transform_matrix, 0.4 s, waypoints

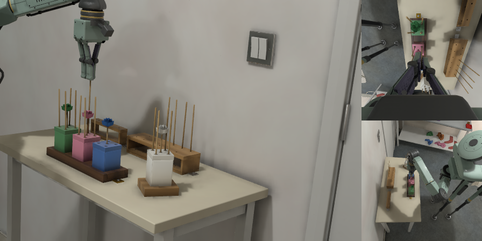R 581 28 262, 0 1 -100, 100 1 0, 2. Base. Camera -317 -1263 520, 68 69 -23, 72 -68 8
matrix: -0.015 1.000 0.003 0.581 1.000 0.015 0.006 0.028 0.006 0.003 -1.000 0.262; gripper: 0.002
base: 0.000 0.000 0.000

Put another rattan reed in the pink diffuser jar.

matrix: -0.015 1.000 0.003 0.582 1.000 0.015 0.006 0.028 0.006 0.003 -1.000 0.207; gripper: 0.000
